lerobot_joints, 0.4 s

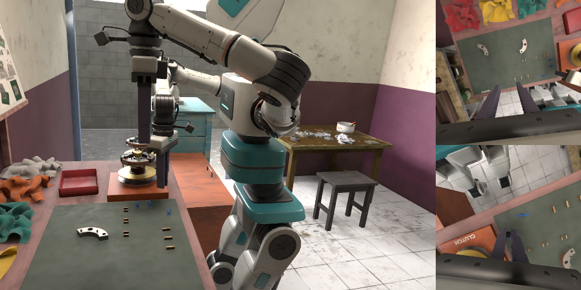R joints 106 -3 -105 93 -75 74 -61, 357 85 936, 0 -1 -100, 44 90 -1, 13. L joints 141 61 -114 93 -65 111 -148, 406 371 1177, 0 0 -100, 0 -100 0, 44. Torso joints 372. Base. Camera 389 1071 1368, -20 -94 -29, -98 19 7
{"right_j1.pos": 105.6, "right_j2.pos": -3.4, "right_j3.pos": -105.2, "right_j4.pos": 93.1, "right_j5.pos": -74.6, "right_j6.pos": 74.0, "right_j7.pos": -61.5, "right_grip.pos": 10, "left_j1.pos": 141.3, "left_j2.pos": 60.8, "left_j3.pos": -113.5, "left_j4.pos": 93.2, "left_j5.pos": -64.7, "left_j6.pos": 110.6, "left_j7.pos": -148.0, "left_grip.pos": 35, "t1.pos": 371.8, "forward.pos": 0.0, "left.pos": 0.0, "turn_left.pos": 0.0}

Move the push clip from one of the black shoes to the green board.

{"right_j1.pos": 100.2, "right_j2.pos": -5.5, "right_j3.pos": -110.5, "right_j4.pos": 91.9, "right_j5.pos": -80.1, "right_j6.pos": 68.5, "right_j7.pos": -59.9, "right_grip.pos": 0, "left_j1.pos": 141.3, "left_j2.pos": 60.8, "left_j3.pos": -113.5, "left_j4.pos": 93.2, "left_j5.pos": -64.7, "left_j6.pos": 110.6, "left_j7.pos": -148.0, "left_grip.pos": 35, "t1.pos": 371.6, "forward.pos": 0.0, "left.pos": 0.0, "turn_left.pos": 0.0}
